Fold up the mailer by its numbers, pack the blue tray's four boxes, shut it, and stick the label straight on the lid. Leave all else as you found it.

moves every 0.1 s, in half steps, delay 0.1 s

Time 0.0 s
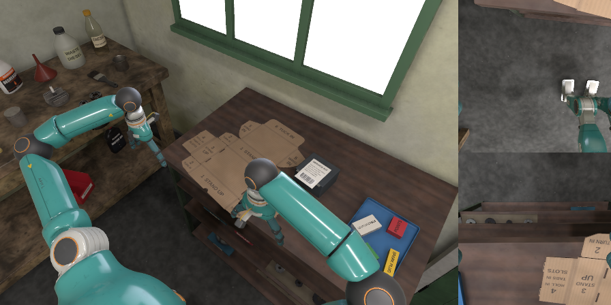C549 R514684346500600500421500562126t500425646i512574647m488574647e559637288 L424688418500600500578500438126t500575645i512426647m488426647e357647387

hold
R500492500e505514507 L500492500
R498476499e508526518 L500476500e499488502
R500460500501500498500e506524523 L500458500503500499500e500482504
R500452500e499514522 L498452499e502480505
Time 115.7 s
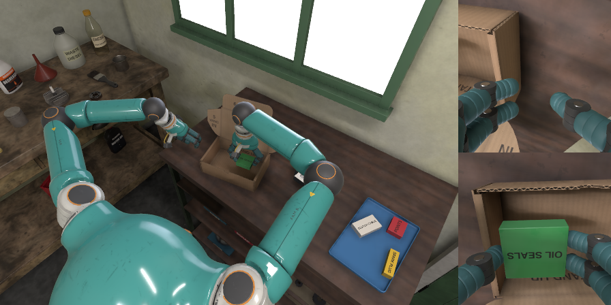C549 R506701421504600508409500543050t500466645i512534646m488533646e553646357 L456701441536591521414524544027t500523645i512478647m488478647e361649419

R406508545e414502551
R440506527
R482502508
hold
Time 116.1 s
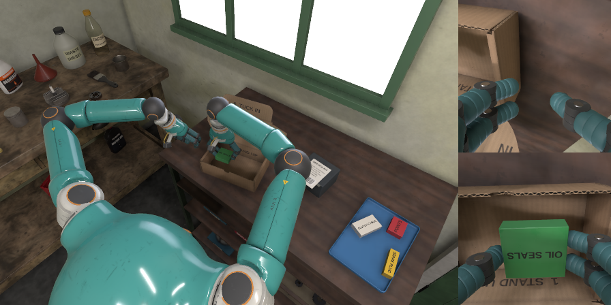C549 R489703429504600508410500543050t500466645i512534646m488533646e536646367 L456701442536591521414524544027t500523645i512478647m488478647e361649419

hold
hold
hold
R497536496
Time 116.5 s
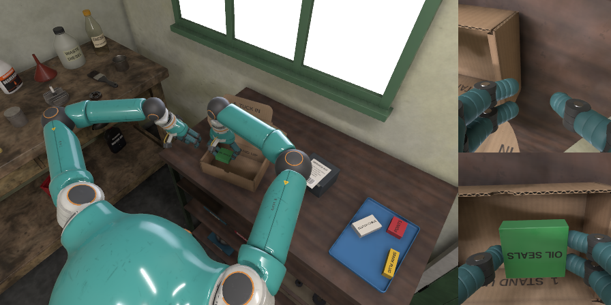C549 R490703429504600508410500543050t500466645i512534646m488533646e536646367 L456701441536591521414524544027t500523645i512478647m488478647e361649419

R494574494500502500500
R496582495
R498568499
R498552499
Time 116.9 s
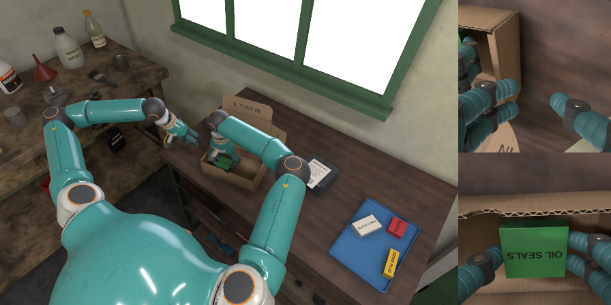C549 R489717428504600508410500543050t500466645i512534646m488533646e537653368 L456701441536591521414524544027t500523645i512478647m488478647e361649419

R500532500
R503516499
hold
R500500500
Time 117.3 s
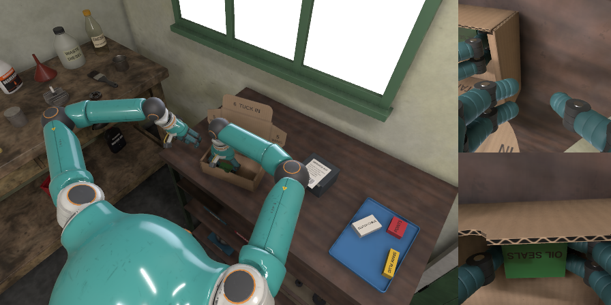C549 R489723428504600508410500543050t500466645i512534646m488533646e537658368 L456701441536591521414524544027t500523645i512478647m488478647e361649419

hold
Rt500507499i500495500m500495500
Rt500502500i500498500m500498500
Rt500499500i500501500m500501500
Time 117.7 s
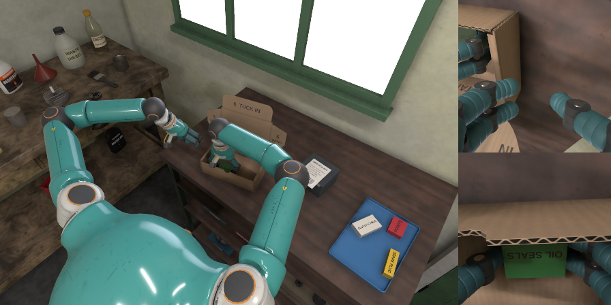C549 R489723428504600508410500543050t500466645i512534647m488533647e537658368 L456701441536591521414524544027t500523645i512478647m488478647e361649419

Rt500498500i500502500m500502500
Rt500497500i500503500m500503500
Rt500496500i500504500m500504500
Rt500494500i500505500m500505500
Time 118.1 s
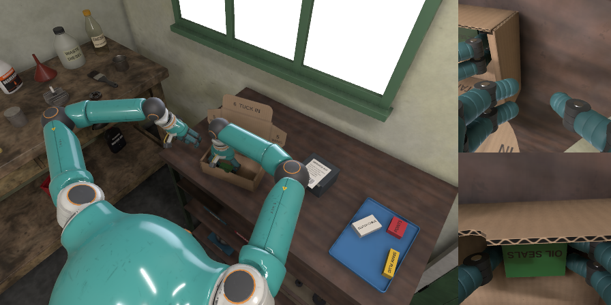C549 R489723428504600508410500543056t500463646i512536647m488536647e537658368 L456701441536591521414524544027t500523645i512478647m488478647e361649419

hold
Rm500503500
hold
R500494500
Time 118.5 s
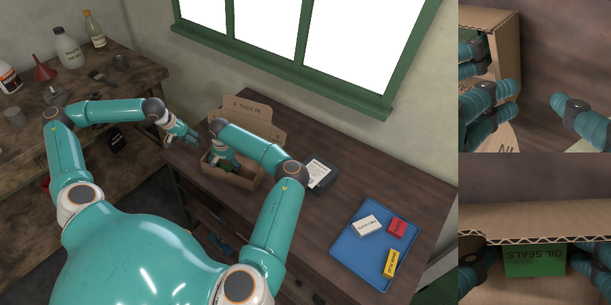C549 R489723428504600508410500543065t500458646i512540647m488540647e537658368 L456701441536591521414524544027t500523645i512478647m488478647e361649419

R500464500e500474500
R500430500e497452501
R500406500
R507402495
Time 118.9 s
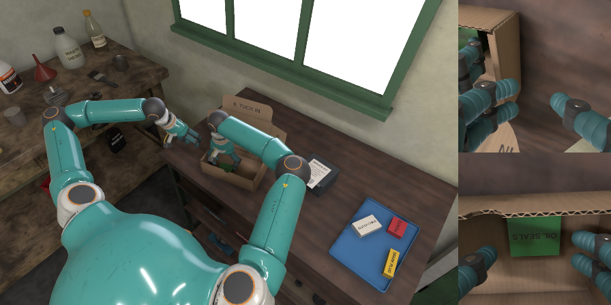C549 R489712428504600508410500543065t500458646i512540647m488541647e537653368 L456701441536591521414524544027t500523645i512478647m488478647e361649419

R546436477
R586476458
R606498450e591498440
R607498448e585494434
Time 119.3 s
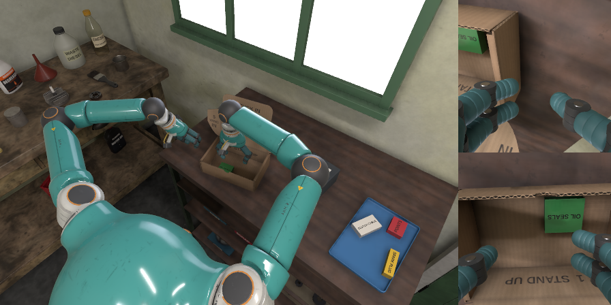C549 R502701422504600508410500543065t500458646i512541647m488541647e546646362 L456701441536591521414524544027t500523645i512478647m488478647e361649419

R605498447e579496429
R605498447e572500425
R604498449e565500421
R604498449498502499500e555496423
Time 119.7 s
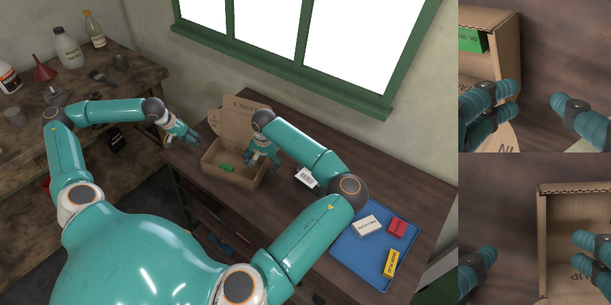C549 R525700410503600508410499543065t500458646i512541647m488541647e564645346 L456701441536591521414524544027t500523645i512478647m488478647e361649419

R604498449498506499500e549498422
R602496448500508500500t500501500e541496420 Le499494502
R603496446500508500500e535492417
R605494447500508500500
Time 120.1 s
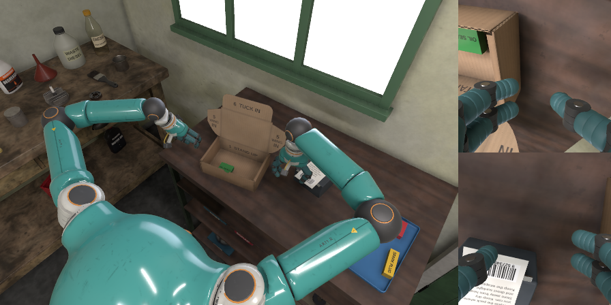C549 R549700399504600508412499547065t500458646i512541647m488541647e576645328 L456701441536591521414524544027t500523645i512478647m488478647e361649419

R602500448498508499500
R603498446498510499500
R603496446500510500500
R605496447500510500500i500499500m500499500
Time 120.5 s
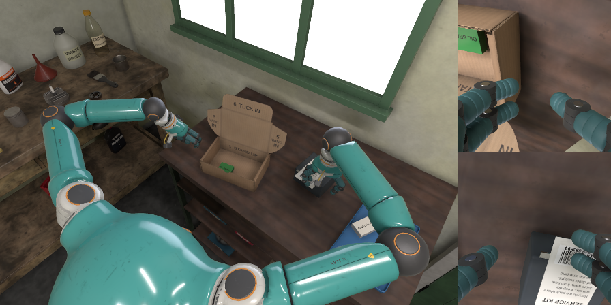C549 R572699387504600508415499553065t500459646i512541647m488541647e581644311 L456702441536591521414524544027t500523645i512478647m488478647e361648419

R605496447499510497500
R602498448499508497500
R603498446500508500500
R605500447500508500500e498494465
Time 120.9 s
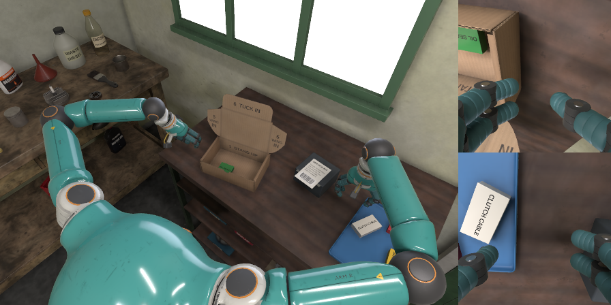C549 R595698375505600507419500559064t500459646i512540647m488540647e583643298 L456701441536591521414524544027t500523645i512478647m488478647e361648419

R604508449e499496477
R602514450501504498500
R602520448
R594524451
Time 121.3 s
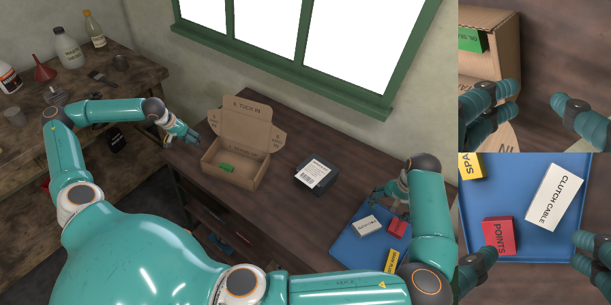C549 R619700364505600507421499562064t500459646i512540647m488540647e583643293 L456701441536591521414524544027t500523645i512478647m488478647e361648419

R556516471
R518504492
hold
R499500502498500499500
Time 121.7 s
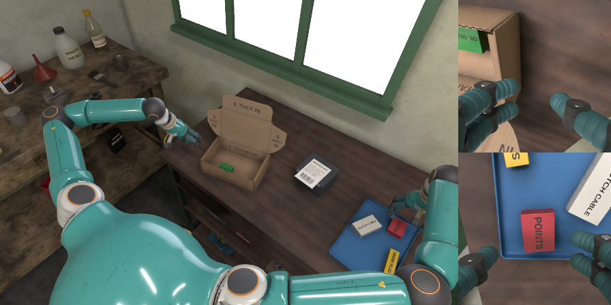C549 R629703359505600507421499562064t500459646i512540647m488540647e584645293 L456701441536591521414524544027t500523645i512478647m488478647e361648419

hold
hold
R507536513
R514568525t500504500i500497500m500497500
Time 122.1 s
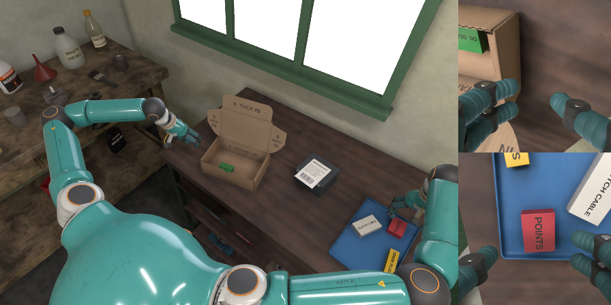C549 R629704359506600507422500562064t500459646i512540647m488540647e584646293 L456701441536591521414524544027t500523645i512478647m488478647e361648419

R513572523t500501500i500499500m500499500
R508558511
R503548504e502514510
R500540500e502510505
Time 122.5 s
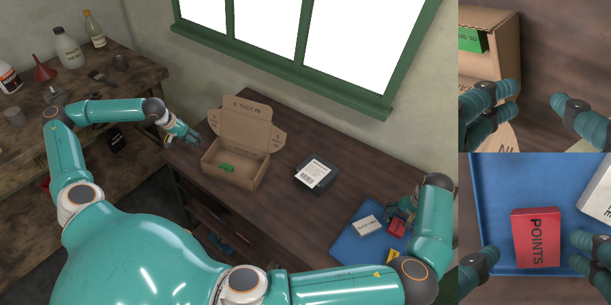C549 R632719363505600506421500562061t500460646i512539647m488539647e584652299 L456701441536591521414524544027t500523645i512478647m488478647e361648419

R499524502e501506503
hold
hold
Rt500504500i500496500m500496500
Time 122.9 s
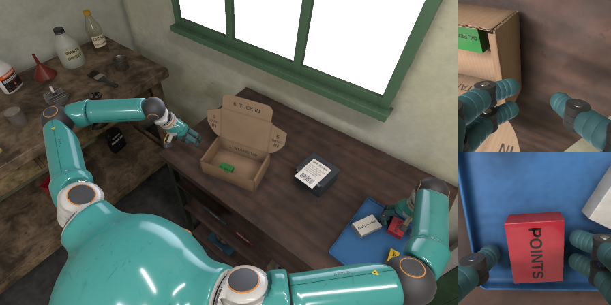C549 R631723363505600507421500562061t500460646i512539647m488539647e584653300 L456701441536591521414524544027t500523645i512478647m488478647e361648419

Rt500512500i500488500m500488500
Rt500512500i500488500m500488500
Rt500502500i500498500m500498500
Rt500506499i500495499m500495499
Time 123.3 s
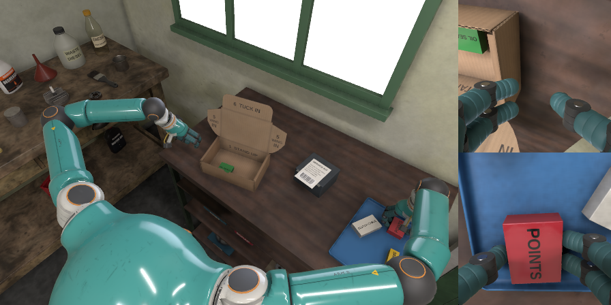C549 R631723363505600507421500562043t500470646i512529647m488529647e584653300 L456701441536591521414524544027t500523645i512478647m488478647e361648419

Rt500509497i500494498m500493498
Rt500510497i500492498m500492498
Rt500509498
Ri500493499m500493499
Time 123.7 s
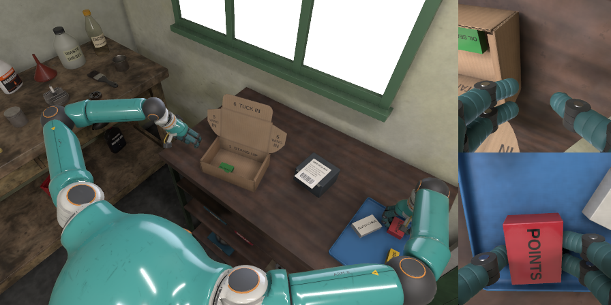C549 R631723363505600507421500562040t500471645i512529646m488529646e584653300 L456701441536591521414524544027t500523645i512478647m488478647e361648419

hold
hold
R499470502
R494440503
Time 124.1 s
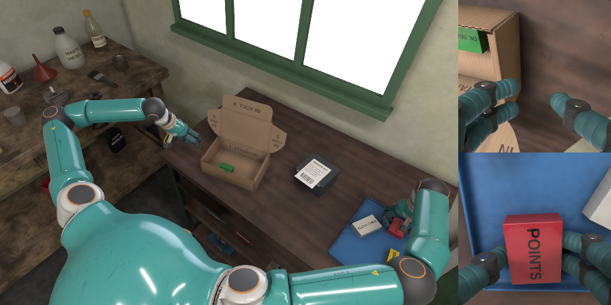C549 R631722363505600506421500562040t500471645i512528646m488528647e584653300 L456701441536591521414524544027t500523645i512478647m488478647e361648419

R478424511500498500500
R462426520500496500500
R444428533500494500500
R428436541500494500500
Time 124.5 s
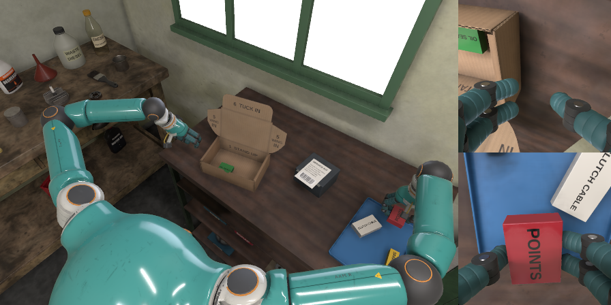C549 R625706366506600507420500560040t500471645i512528646m488528647e584648298 L456701441536591521414524544027t500523645i512478647m488478647e361648419

R414456547500492500500e495478509
R407478550499492502500e496488516
R403492555499494502500e497494528
R403500555499494502500
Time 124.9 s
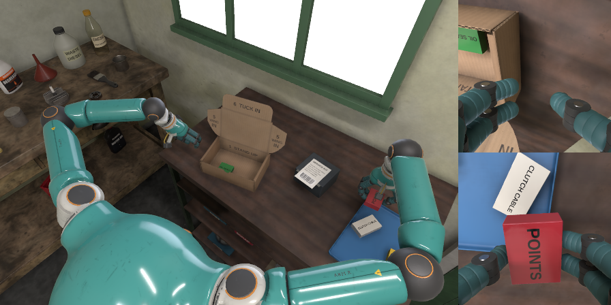C549 R606698377505600507417500556040t500471645i512528646m488528647e583644300 L456702441536591521414524544027t500523645i512478647m488478647e361648419

R400498555502492501500
R400502555502492501500
R400502555500494500500
R399500557499494502500e487498559
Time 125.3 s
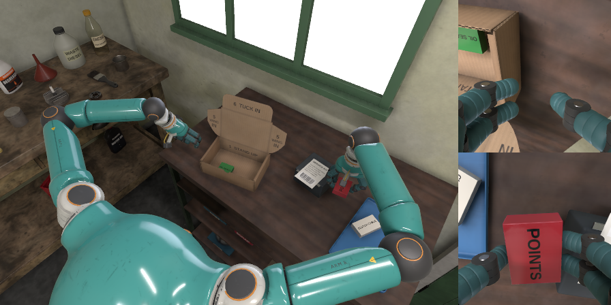C549 R584698389505600508414500551040t500471645i512528646m488528647e582644308 L456701441536591521414524544027t500523645i512478647m488478647e361648419

R399500557499492502500e482496563 L500500500
R400500555500492500500e479500566
R401502554502492501500e474500570
R403498555502494501500
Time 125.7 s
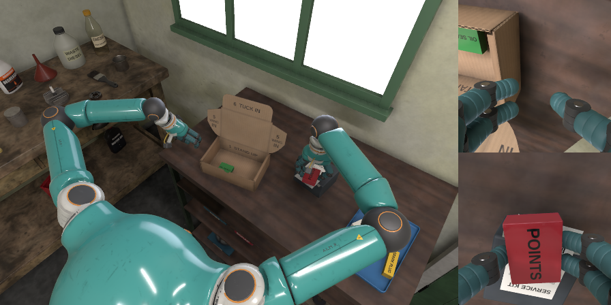C549 R561698401504600508411500546040t500471645i512528646m488528647e578644323 L456701441536591521414524544027t500523645i512478647m488478647e361649419

R402502556499494502500
R402504561499494502500
R406506561
R405508563
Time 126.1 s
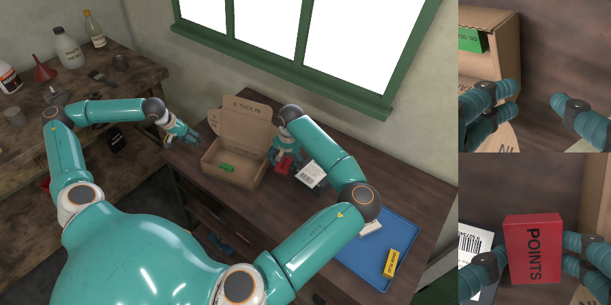C549 R539699414503600507410500543040t500471645i512528646m488528647e569645340 L456701441536591521414524544027t500523645i512478647m488478647e361649419

R406510565e429500578
R408512566
R408510566
R413514560
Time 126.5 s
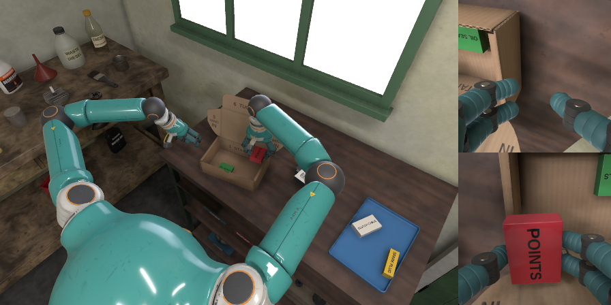C549 R518701428503600507410500543040t500471645i512528646m488528647e553646356 L456701441536591521414524544027t500523645i512478647m488478647e361648419

R448504538
R483500511
hold
hold
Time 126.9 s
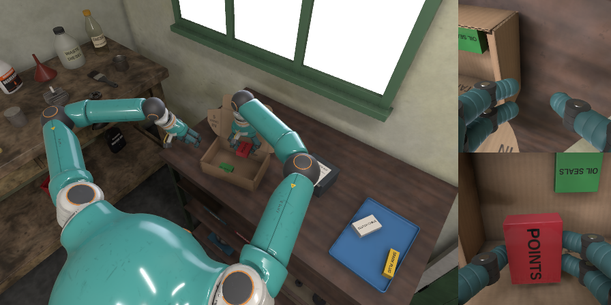C549 R508702435503600507410500543040t500471645i512528646m488528647e541648365 L456701441536591521414524544027t500523645i512478647m488478647e361648419

hold
hold
R502538501
R502576501
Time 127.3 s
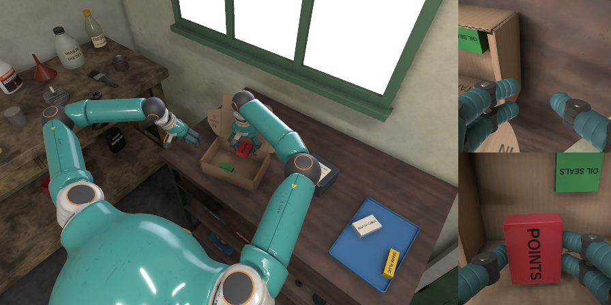C549 R509703435503600508410500543040t500471645i512528646m488528647e542648365 L456701441536591521414524544027t500523645i512478647m488478647e361648419

R500584500e504538502
R500568500
R498552499
R498532499
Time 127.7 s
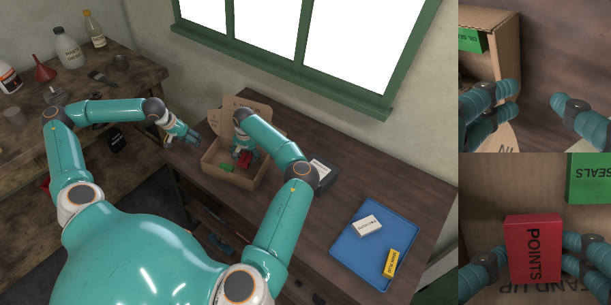C549 R509720435503600507410500543040t500471645i512528646m488528647e542656365 L456701441536591521414524544027t500523645i512478647m488478647e361648419

R500516500
hold
hold
hold
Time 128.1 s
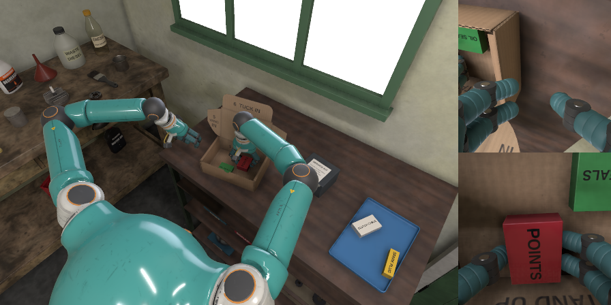C549 R509723435503600508410500543040t500471645i512528646m488528647e542658365 L456701441536591521414524544027t500523645i512478647m488478647e361648419

Rt500504499i500497499m500496499
Rt500499500i500499500m500499500
Rt500499500i500502500m500502500
Rt500498500i500503500m500503500
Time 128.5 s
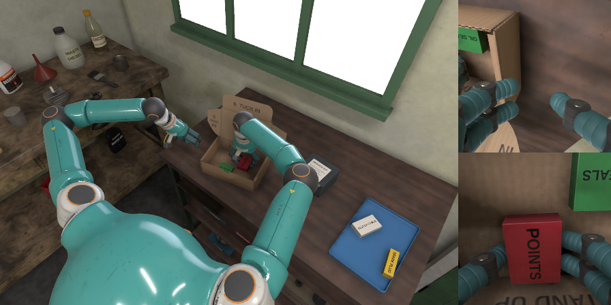C549 R509723435503600508410500543042t500469645i512529646m488529647e542658365 L456701441536591521414524544027t500523645i512478647m488478647e361648419

Rt500497500i500504500m500504500
Rt500494500i500506500m500506500
hold
Ri500503500
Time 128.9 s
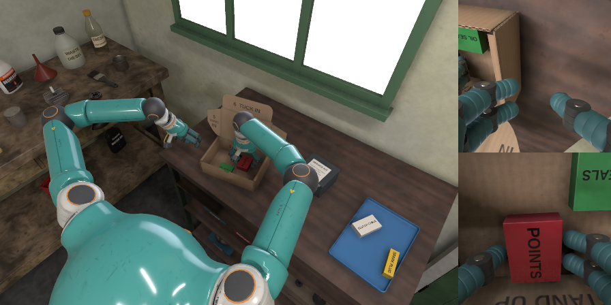C549 R509723435503600508410500543051t500465645i512534646m488534647e542658365 L456701441536591521414524544027t500523645i512478647m488478647e361648419

hold
hold
R500482500
R500448500
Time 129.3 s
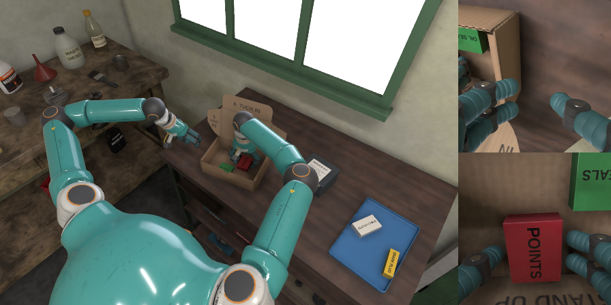C549 R509723435503600508410500543055t500463645i512535646m488536647e542658365 L456701441536591521414524544027t500523645i512478647m488478647e361648419

R500416500
R500400500e497444496
R523414483
R566456453
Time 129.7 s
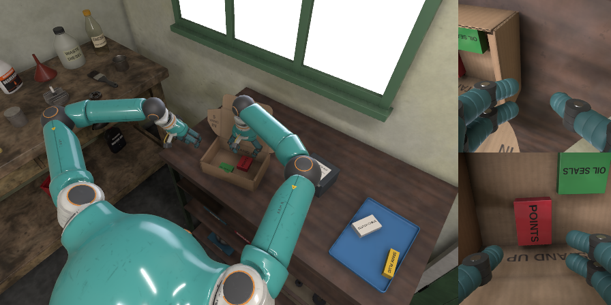C549 R509704435503600508409499543055t500463645i512535646m488536647e542650365 L456701441536591521414524544027t500523645i512478647m488478647e361649419

R594488435500500500500
R604498429e589494423
R599498428500504500500e577488419
R595496428498510499500
